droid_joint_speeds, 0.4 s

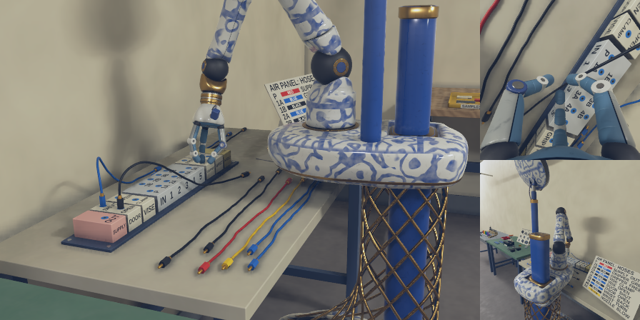R joints -37 27 -24 135 71 31 -49, 385 170 121, 6 34 -94, 100 -2 5, 24, tips 0 -20 146, 18 10 147, -17 10 147. Torso joints 595. Base. Camera -128 1542 530, 27 -92 -27, -96 -28 -3

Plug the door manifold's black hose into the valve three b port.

[0.09, 0.12, -0.20, -0.22, -0.75, 0.42, 0.04, 0.83, 0.000, 0.000, 0.000, 0.000, 0.000, 0.000, 0.000, 0.000, 0.000, 0.000, 0.000, 0.000, 0.000]
